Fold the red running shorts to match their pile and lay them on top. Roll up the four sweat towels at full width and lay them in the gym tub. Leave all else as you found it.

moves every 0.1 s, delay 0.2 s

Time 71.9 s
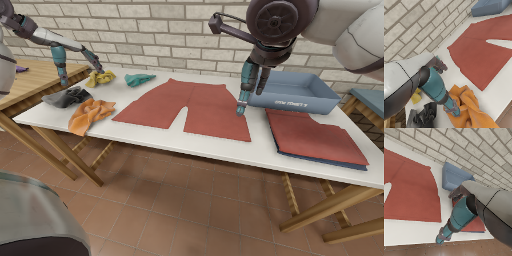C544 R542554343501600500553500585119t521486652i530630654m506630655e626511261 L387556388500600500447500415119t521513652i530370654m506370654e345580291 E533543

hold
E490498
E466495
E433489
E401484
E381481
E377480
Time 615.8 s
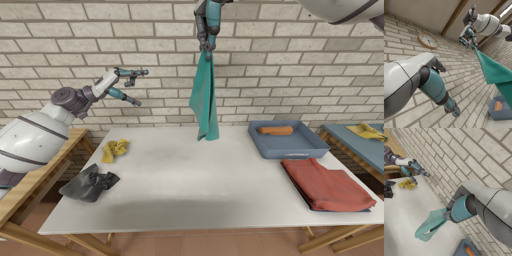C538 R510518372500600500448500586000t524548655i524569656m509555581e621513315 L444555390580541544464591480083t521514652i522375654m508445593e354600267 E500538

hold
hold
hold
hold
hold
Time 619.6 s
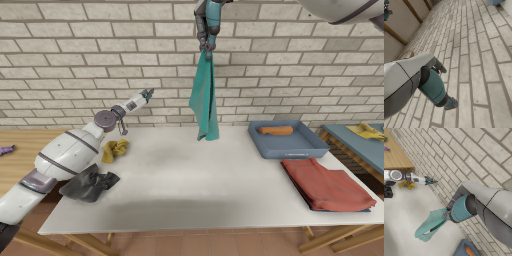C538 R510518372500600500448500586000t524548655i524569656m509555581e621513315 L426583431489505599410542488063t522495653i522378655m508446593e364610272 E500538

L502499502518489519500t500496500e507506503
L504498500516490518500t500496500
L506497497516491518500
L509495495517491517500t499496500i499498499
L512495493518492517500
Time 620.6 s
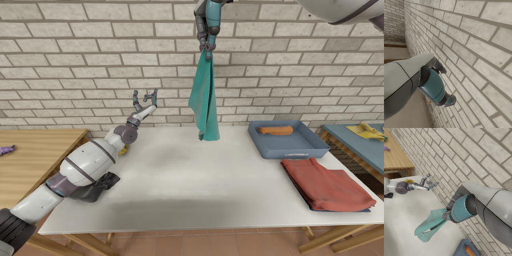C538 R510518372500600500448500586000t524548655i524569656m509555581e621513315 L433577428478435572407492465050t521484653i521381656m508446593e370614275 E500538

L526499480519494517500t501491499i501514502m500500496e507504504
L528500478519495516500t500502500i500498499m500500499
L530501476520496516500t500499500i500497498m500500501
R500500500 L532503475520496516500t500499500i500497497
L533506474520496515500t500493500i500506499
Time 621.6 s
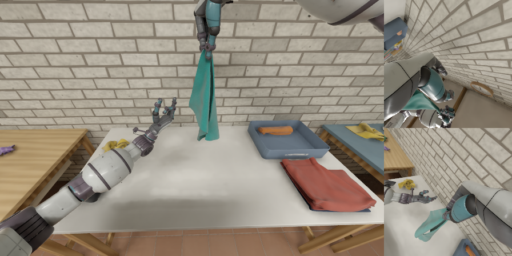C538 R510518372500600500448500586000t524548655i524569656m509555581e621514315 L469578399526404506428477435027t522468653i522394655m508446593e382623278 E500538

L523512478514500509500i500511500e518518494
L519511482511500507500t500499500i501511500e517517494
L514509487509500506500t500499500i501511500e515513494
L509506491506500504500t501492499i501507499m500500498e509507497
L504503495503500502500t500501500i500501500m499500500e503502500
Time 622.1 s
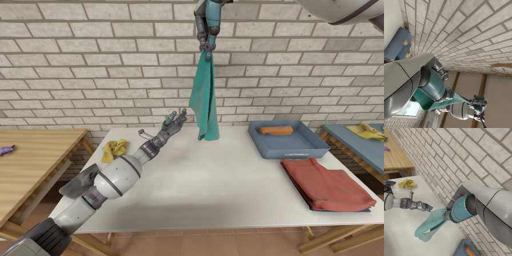C538 R510518372500600500448500586000t524548655i524569656m509555581e621513315 L483584386542411483432481429020t521468653i522410655m509446593e389631275 E500538

L502502498t500501500i500501500m500500501
Lt500494498i501509498m500500499
Lt500501500i500501500m501500500
Lt500497500i500503500
Lt499504501i499496501m500500501
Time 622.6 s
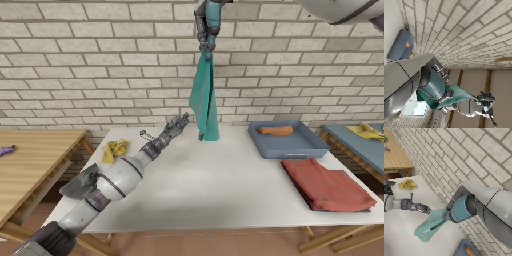C538 R510518372500600500448500586000t524548655i524569656m509555581e621513315 L486586384545414478433483428013t522465653i523418654m508446593e392633274 E500538

hold
hold
hold
Lt500501500
hold
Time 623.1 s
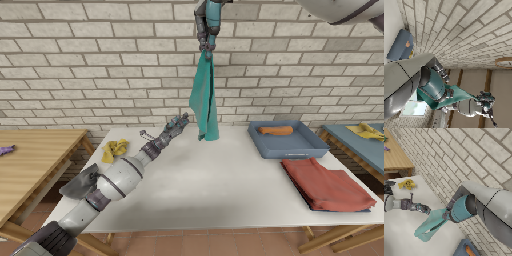C538 R510518372500600500448500586000t524548655i524569656m509555581e621514315 L486586384545414478433483428014t521466653i523418655m509446593e392633274 E500538

hold
hold
L502498500
L505496500
L509493500e509504502
L511492500e513507500
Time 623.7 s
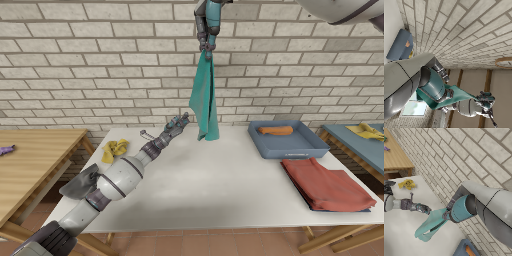C538 R510518372500600500448500586000t524548655i524569656m509555581e621514315 L486586384545414478433483428015t521467653i523417655m509446593e392633274 E500538

L511491499e511505501
L510489499e506502503
L508488498
L508488497
L507488496
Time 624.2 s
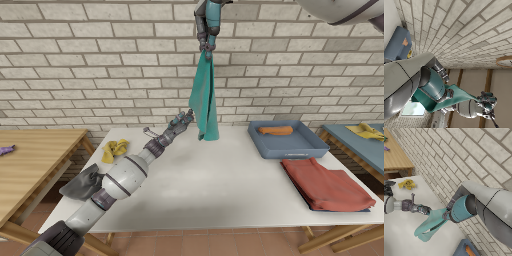C538 R510518372500600500448500586000t524548655i524569656m509555581e621513315 L492581384545414478433483428015t521467653i523417655m509446593e396635275 E500538

L507488496
L505490496
L504491497
L503494497
L502495498
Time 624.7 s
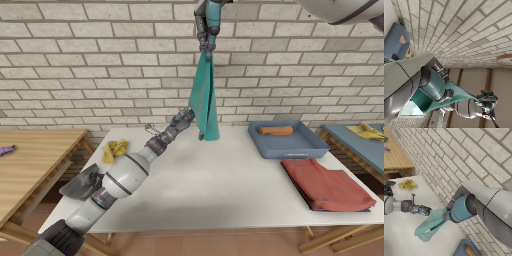C538 R510518372500600500448500586000t524548655i524569656m509555581e621514315 L495574382545414478433483428015t521467653i523417655m509446593e397635276 E500538

hold
L500499500
hold
hold
hold
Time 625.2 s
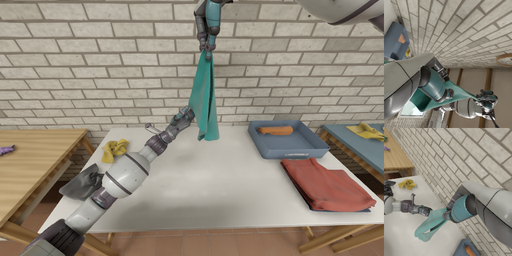C538 R510518372500600500448500586000t524548655i524569656m509555581e621514315 L496573381545414478433483428015t521467653i523417655m509446593e396635276 E500538

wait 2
Lt500498500i500501500
L500501500t500495500i500505500
L500501501i500504500
L500501501t500495500i500505500
Lt500493500i500504500
Lt500497500i500504500
Lt500497500i501504500
Lt500497500i501504500
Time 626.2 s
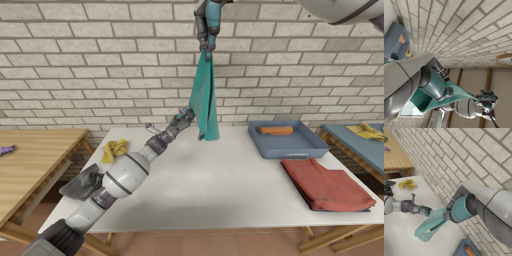C538 R510518372500600500448500586000t524548655i524569656m509555581e621514315 L496573381545414478433483428005t521460653i523423655m509446593e397635276 E500538

Lt500499500i500501500
Lt500496499i500504499m500500498
Lt500499500i500502500m500500501
Lt500499500m499500500
Lt500496499i500504499m500500497
Lt501495499i501505499
Lt500495499m501500496
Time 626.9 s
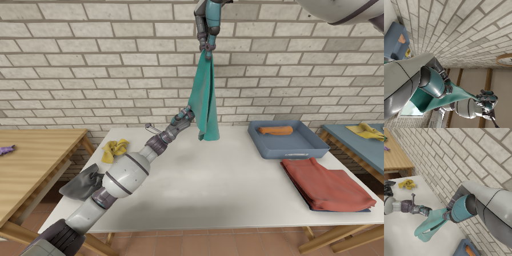C538 R510518372500600500448500586000t524548655i524569656m509555581e621514315 L496573381545414478433483428000t522455653i524429655m508446593e397635276 E500538

Lm500500496
Lt500495499i501504499m500500496
Lm500500496
Lm500500496
Li500505498m500500496
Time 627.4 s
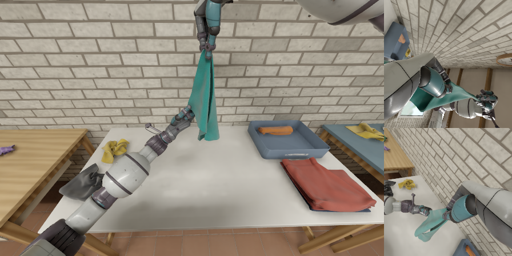C538 R510518372500600500448500586000t524548655i524569656m509555581e621514315 L496573381545414478433483428000t522454653i525431655m509445586e397635276 E500538

Lt500495498m500499497
hold
hold
Lt500495499
hold
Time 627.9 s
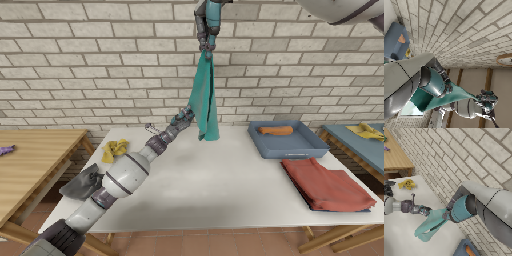C538 R510518372500600500448500586000t524548655i524569656m509555581e621514315 L496573381545414478433483428000t522453653i524431654m509444581e397635276 E500538

R499501500 L500500501501500500500
R498503499 L499499501
R499504500500501502500 L497498500501499501500
R501504500501501503500 L496499500502499503500
R503504500501501503500 L496500500502498504500
R504505501500502504500 L496499500502497504500
R505507502499503505500 L495500500503497505500
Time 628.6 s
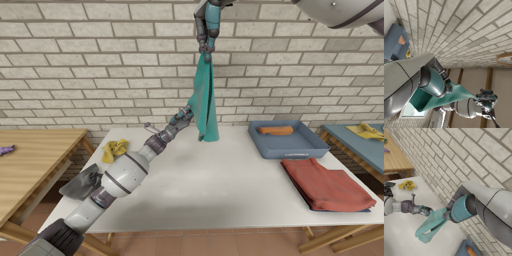C538 R510519372498600500449499586000t524548655i524569656m509555581e623515314 L495573382547415477434483427000t522453653i524430655m509444581e396634276 E500538

R506508502499503505500 L493500501504496505500
R506508501500503506500 L492500501504496506500
R506508501500503507500 L492500501505495507500e492497497
R507509501500503508500 L492499500505495508500e492497496
R508510502499504508500 L491500500505495508500e487493497
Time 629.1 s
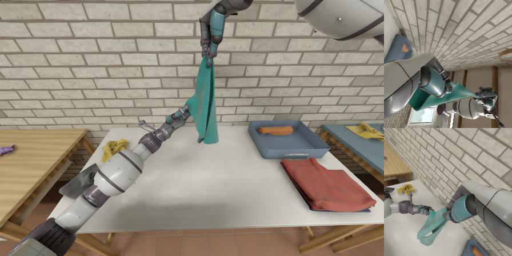C538 R512523373489599500454495588000t524548655i524569656m509555581e628520312 L492573382557421476440481422000t522453653i524430655m509444581e390631275 E500538

R508510503499504508500 L490500501505494508500
R507511503499504509500e516514488 L490500501505494509500
R508513502499504509500e517514486 L490500500506494510500
R509513502499505510500 L490498500506494510500e483488497
R508514502499505510500 L491498500506494510500e486491496
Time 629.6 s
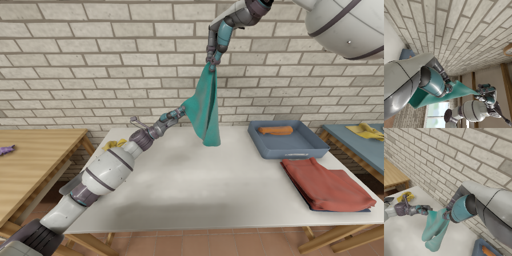C538 R515528374474597500461490592000t524548655i524569656m509555581e635528307 L488574382571433476452480415000t522452653i524430655m509444581e383627274 E500538

R508516503498505510500 L491500500506494511500e484489496
R508515503498505510500 L490498500506494511500
R508515503499504511500 L489498500506494512500
R507516503499504511500 L490498500506494512500
R507516502498505511500 L491497500506494512500
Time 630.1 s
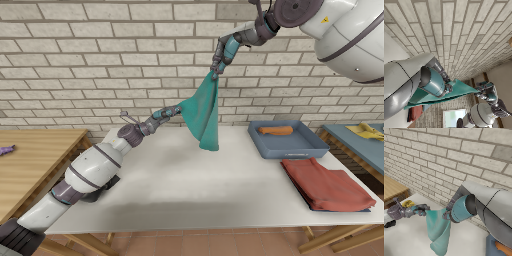C538 R518536375457590500472487595000t524548655i524569656m509555581e643537300 L483574382585452478466482408000t522452653i524430655m509444581e373620272 E500538

R507517503497505511500 L492497499506494512500
R507518503497504511500 L492497499505494512500
R506518503498504511500 L493496499505494512500
R505517503498504511500 L493496499505495513500
R505517503497504511500 L494496499505495513500
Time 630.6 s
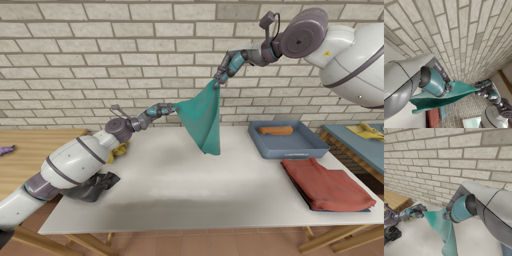C538 R522545377438579501484486598000t524548655i524569656m509555581e651548290 L478573382596476486482486403000t522452653i524430655m509444581e358603270 E500538

R505517503497504511500 L494496499505495512500
R505518503498504510500 L495497499504495512500
R504517503498504510500e506509488 L495496499504495512500
R503516502497503510500 L495495499504496512500
R503516502497503509500 L496497499503496511500
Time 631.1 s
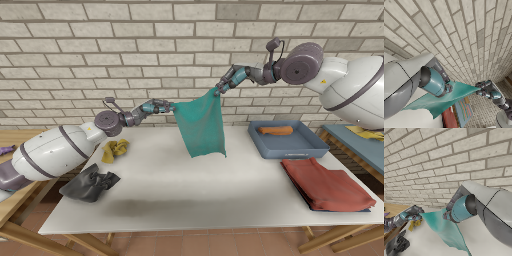C538 R523553379425566502493489599000t523548655i525569656m509555581e655554285 L476572382600497493493490401000t522452653i524430655m509444581e350587270 E500538

R502517503497503509500 L496497499502496511500e489456502
R502515503498503509500 L496496500502497511500e492463501
R502514502498503508500 L497497499502497510500e495471501
R502513502498502507500 L497497499502497509500
R502512502498502507500 L498497499502498509500
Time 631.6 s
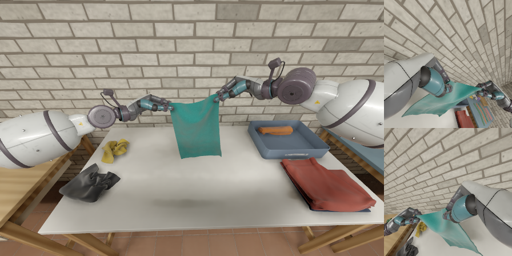C538 R525562381414552504500494600000t523548655i525569656m509555581e657560279 L473571382598519501502496400000t522452653i524430655m509444581e343562271 E500538

R502510502498502506500 L498496500502498508500e498489500
R501510501498501505500 L498498500501498507500e499492500
R501509502499501505500 L498498500501498506500
R501507502499501504500 L498496500501498505500
R501506501499501503500 L498499500501499504500
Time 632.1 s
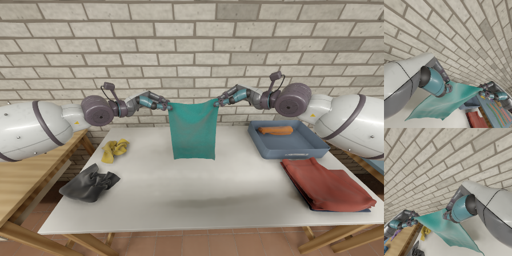C538 R525567382410543504503498600000t523548655i525569656m509555581e658563277 L472570381595531506506499400000t522452653i524430655m509444581e342557271 E500538

R502503500499501502500 L498499500501499503500
R502503500 L497499500
R502501500500500501500
hold
hold
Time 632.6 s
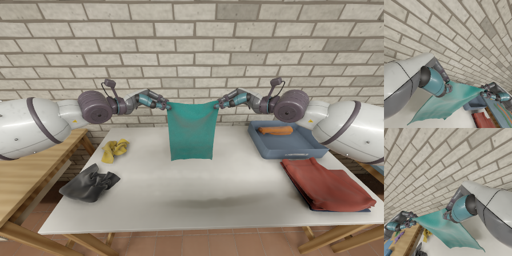C538 R526569382408538505505500600000t523548655i525569656m509555581e658565275 L471570381592537508509501400000t522452653i524430655m509444581e341556270 E500538

hold
hold
hold
hold
hold
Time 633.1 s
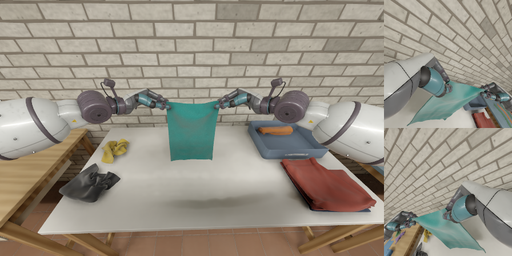C538 R526569382407538505505500600000t523548655i525569656m509555581e659565275 L471570381592537508509501400000t522452653i524430655m509444581e341556270 E500538

hold
hold
hold
hold
hold
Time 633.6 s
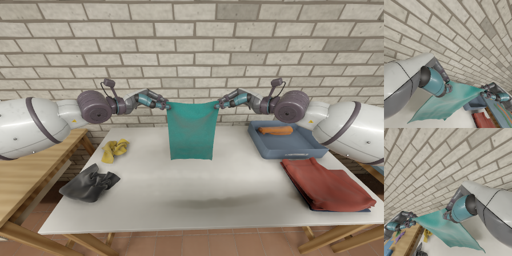C538 R526569382407538505505500600000t523548655i525569656m509555581e659565275 L471570381592537508509501400000t522452653i524430655m509444581e341556270 E500538

hold
hold
hold
hold
hold
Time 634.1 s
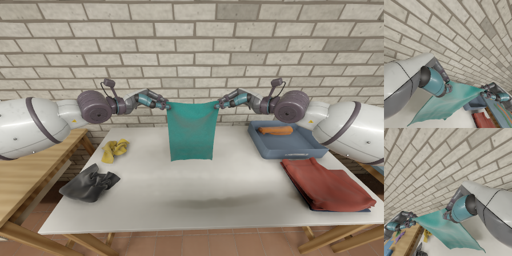C538 R526569382407538505505500600000t523548655i525569656m509555581e659565275 L471570381592537508509501400000t522452653i524430655m509444581e341556270 E500538

hold
hold
hold
hold
hold
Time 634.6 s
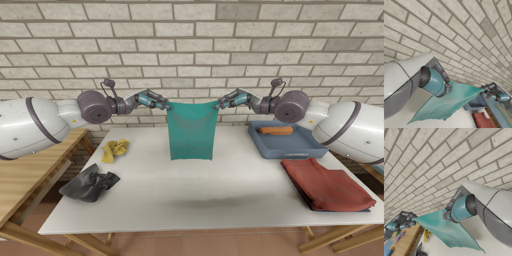C538 R526569382407538505505500600000t523548655i525569656m509555581e659565275 L471570381592537508509501400000t522452653i524430655m509444581e341556270 E500538

Le501509500
Le502516499
Le502519499
Le503518499
Le503520499
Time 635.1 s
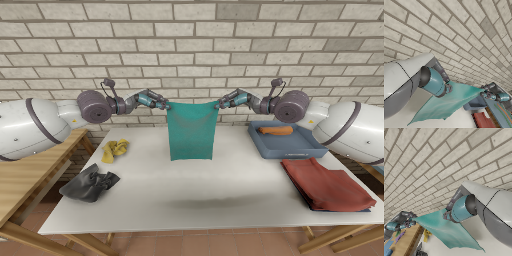C538 R526569382407538505505500600000t523548655i525569656m509555581e659565275 L471570381592538508509500400000t522452653i524430655m509444581e342559270 E500538

Le504519499
Le505520500
Le505520500
Le505521499
Le506522500
